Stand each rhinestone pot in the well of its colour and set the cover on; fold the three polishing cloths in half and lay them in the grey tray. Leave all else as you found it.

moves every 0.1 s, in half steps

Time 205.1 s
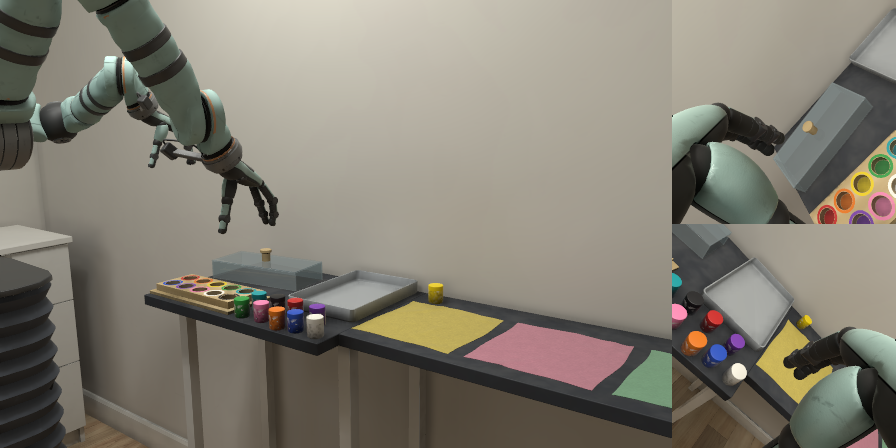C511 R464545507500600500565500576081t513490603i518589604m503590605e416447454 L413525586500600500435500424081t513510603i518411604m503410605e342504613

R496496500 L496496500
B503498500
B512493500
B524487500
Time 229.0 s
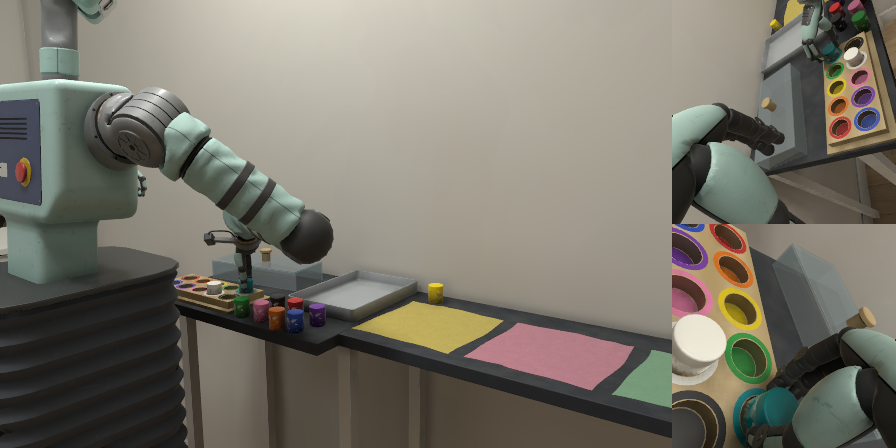C511 R448596595500600500489500599026t513519605i519556605m503558605e489552508 L366548638500600500400500509081t513510603i518411604m503410605e297554619

R501500498
hold
hold
hold
R498496499498500499500t501508499i499495499m500497500
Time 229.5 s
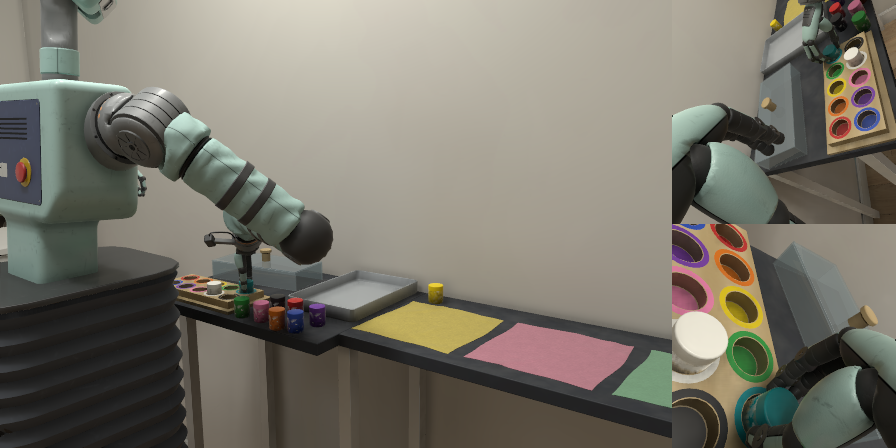C511 R448596595500600500489500599026t513519605i519556605m503558605e488552508 L366548638500600500400500509081t513510603i518411604m503410605e297554619

Rt500501500i500499500m500499500
Rt500499500i500501500m500501500
Rt500499500i500502500m500502500
Rt500498500i500502500m500503500
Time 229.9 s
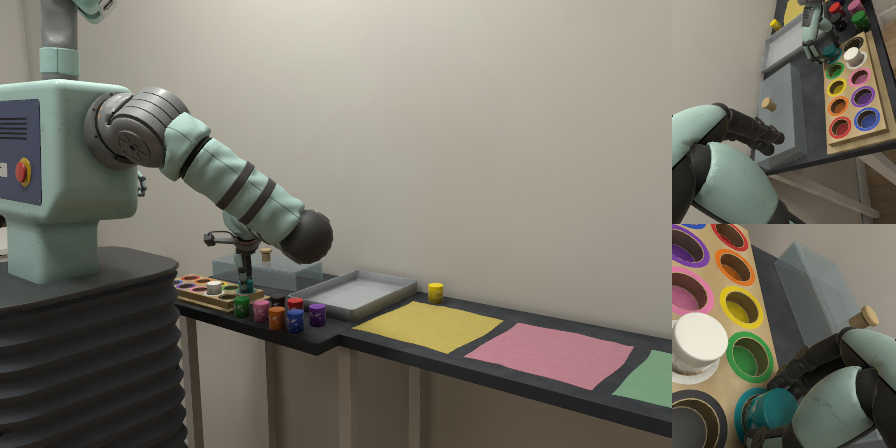C511 R448596595500600499489501599030t513517605i519558606m503560605e488552508 L366548638500600500400500509081t513510603i518411604m503410605e297554619

Rt500498500i500503500m500503500
Rt500493500i500509500m500508500
hold
Ri499506500
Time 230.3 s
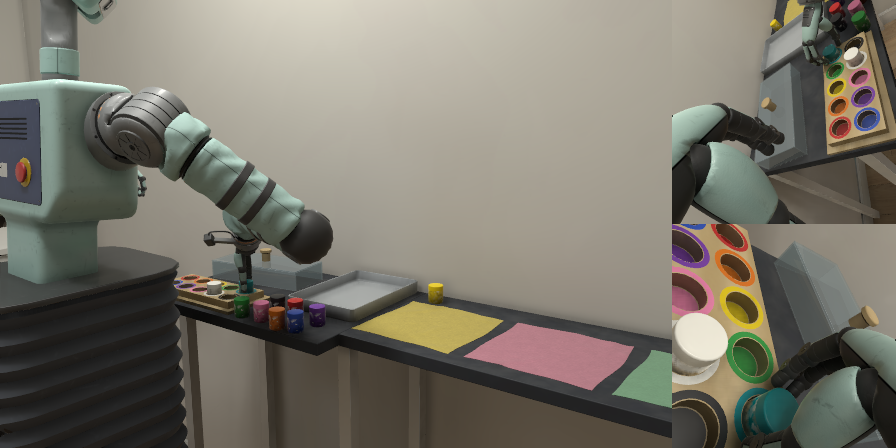C511 R448596595500600499489501599043t513511605i519566606m503567605e488552508 L366548638500600500400500509081t513510603i518411604m503410605e297554619

Rt500499500
hold
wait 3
R499490497
R499480497
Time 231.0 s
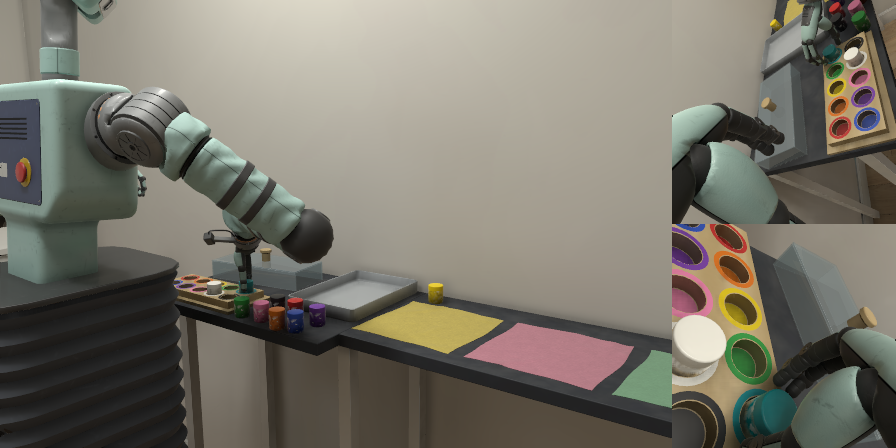C511 R448595595500600499489501599045t513511605i518568606m503568605e489551508 L366548638500600500400500509081t513510603i518411604m503410605e297554619

R501468498502500501500
R500460496
R502452489500502500500
R502450480
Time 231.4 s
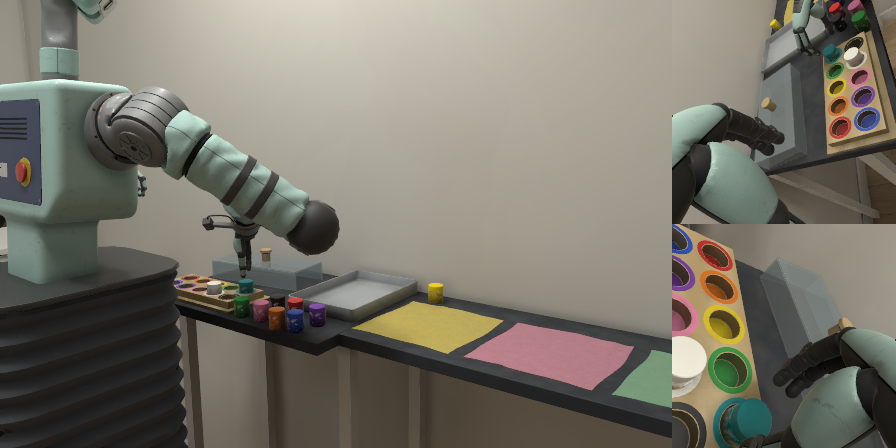C511 R448586593500600500490500599045t513511605i518568606m503568605e491548509 L366548638500600500400500509081t513510603i518411604m503410605e297554619

R502464457500506500500
R503480435500508500500
R504490426500510500500
R505498424500510500500 L500496496
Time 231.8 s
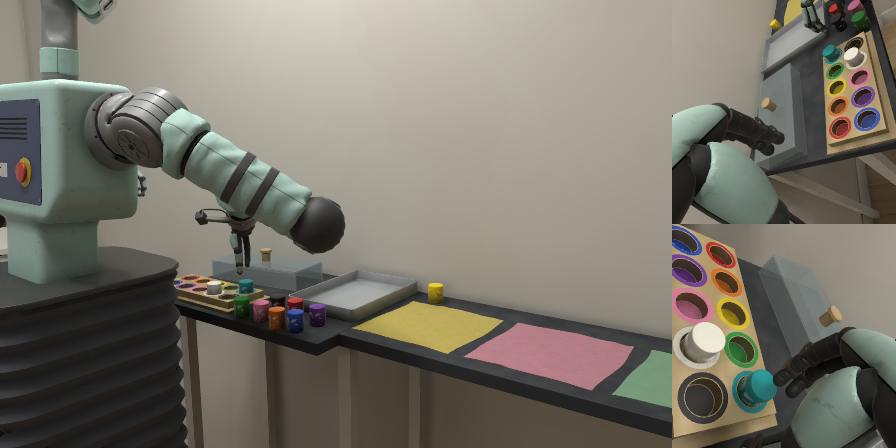C511 R449582580500600501496499600045t513511605i518568606m503568605e494545498 L366548638500600500400500509081t513510603i518411604m503410605e297554619

R504512426500508500500
R502524437500508500500
R503538460
R501548482
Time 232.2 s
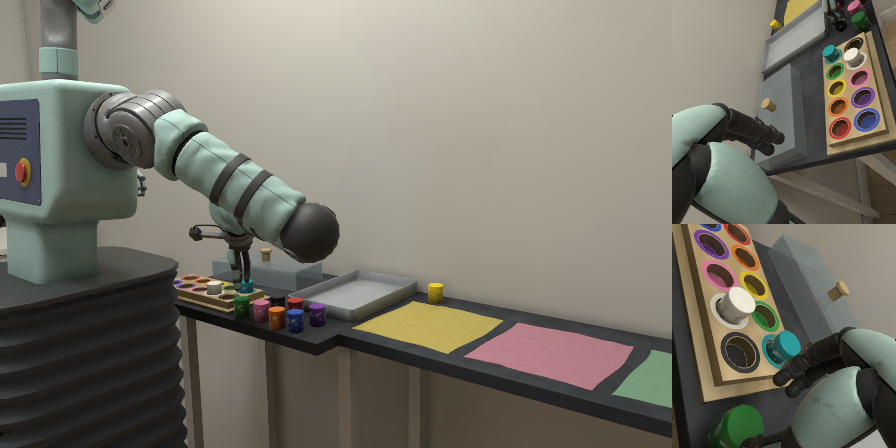C511 R450589569500600501500499600045t513511605i518568606m503568605e491545484 L366548638500600500400500509081t513510603i518411604m503410605e297554619

R500548493
R499540497
R499528497500502500500
R499518497
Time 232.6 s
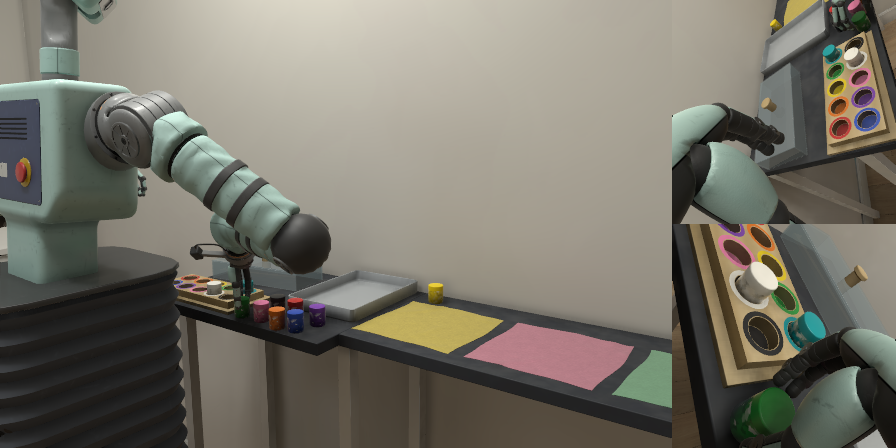C511 R450598568500600500501500600045t513511605i518568606m503568605e488549481 L366548638500600500400500509081t513510603i518411604m503410605e297554619

R498508499
R498500499
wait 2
Rt500503500i500497500m500497500
Rt500505500i500494500m500495500
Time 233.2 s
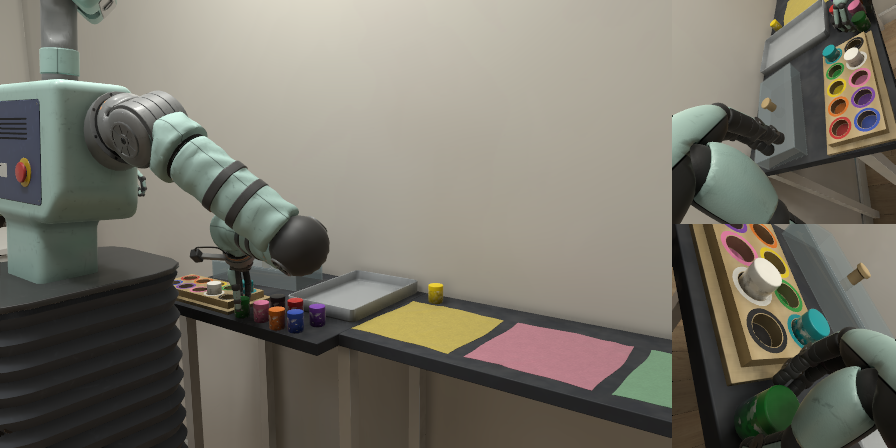C511 R450598568500600500501500600044t513511605i518567606m503568605e487550481 L366548638500600500400500509081t513510603i518411604m503410605e297554619

Rt499506500m500495500
Rt499505500i500493500m500495500
Rt500506500i500493500m500495500
Rt500506500i500493500m500495500
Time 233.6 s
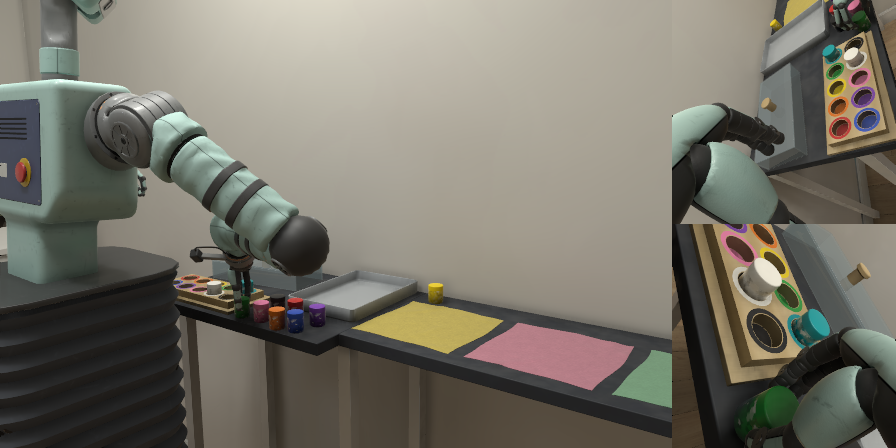C511 R450598568500600500501500600029t513518605i518559606m503560605e488550481 L366548638500600500400500509081t513510603i518411604m503410605e297554619

Rt500503499i500497499m500494499
Rt500501499m500494500
Rt501508498i500493498m500499499
Rt501515497i500491498m501499499
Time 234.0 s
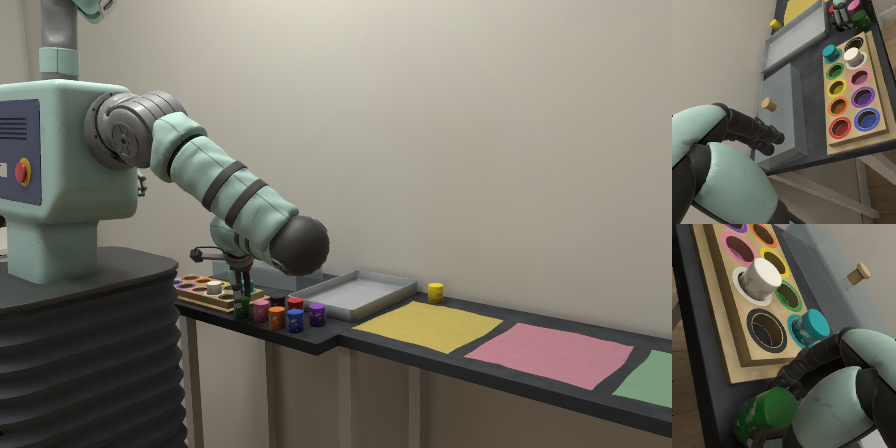C511 R450598568500600500501500600028t513517605i518557605m503557606e488550481 L366548638500600500400500509081t513510603i518411604m503410605e297554619

hold
Rm500498499
Ri499491498m500496499
hold
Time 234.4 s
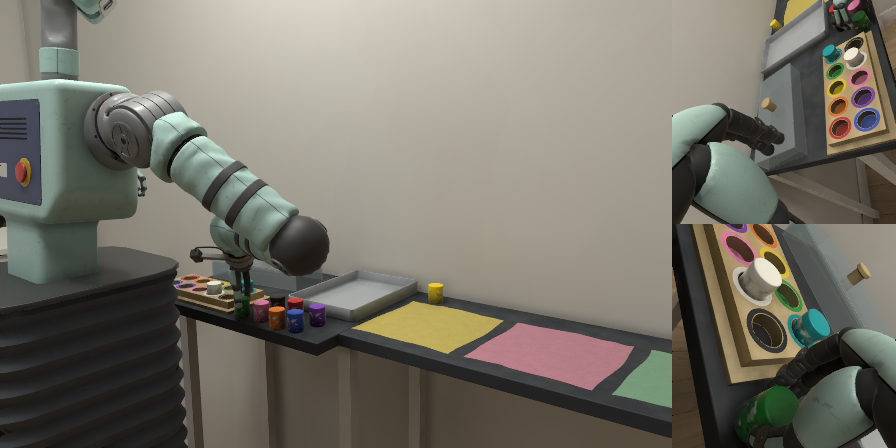C511 R450598568500600500501500600026t512519605i518557606m503559605e487550481 L366548638500600500400500509081t513510603i518411604m503410605e297554619

hold
R498488499i499490498
R498478499t502514497
R501466498
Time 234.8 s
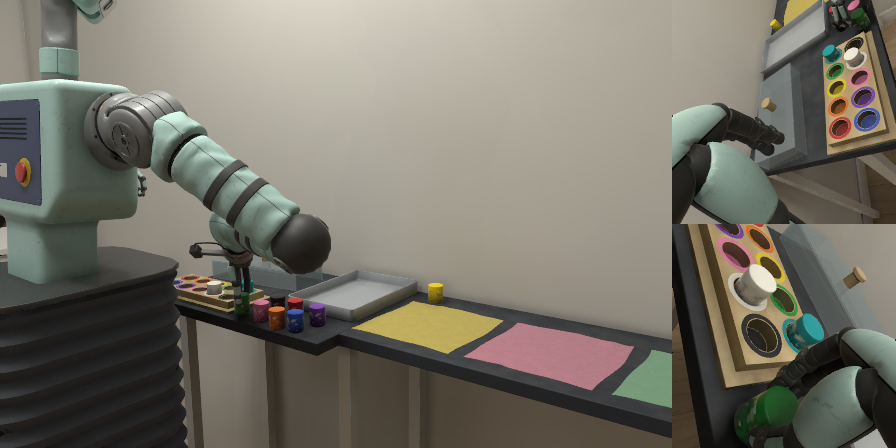C511 R449595568500600501501499600026t512519605i518557606m503559605e488549481 L366548638500600500400500509081t513510603i518411604m503410605e297554619

R501454498
R499444497t502515497i499489497e523472516
R497436501
R493436517497498501500
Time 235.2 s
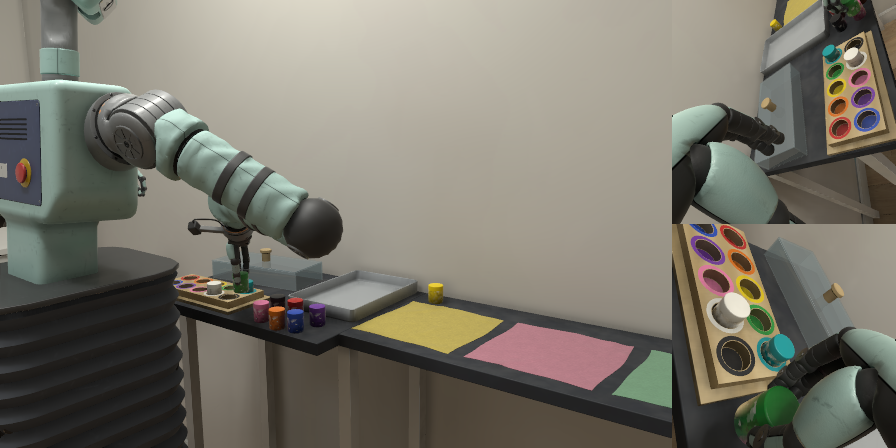C511 R449583569500600500501500600026t513519605i518557606m503559605e493543484 L366548638500600500400500509081t513510603i518411604m503410605e297554619

R488442537497496501500t502516496i500488497m500495499
R481464556500492500500
R476486569500492500500
R473494574500492500500
